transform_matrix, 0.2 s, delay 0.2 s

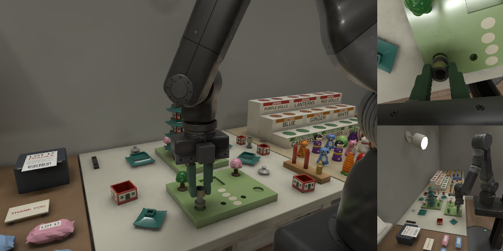R 335 166 65, 0 0 -100, -18 -98 0, 22. Base. Camera -72 392 333, 86 -43 -26, -45 -89 -2
matrix: 0.984 -0.178 -0.002 0.335 -0.178 -0.984 0.000 0.166 -0.002 0.001 -1.000 0.065; gripper: 0.022
base: 0.000 0.000 0.000

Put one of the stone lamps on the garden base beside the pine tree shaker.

matrix: 0.985 -0.170 -0.013 0.335 -0.170 -0.985 0.005 0.166 -0.014 -0.003 -1.000 0.052; gripper: 0.035
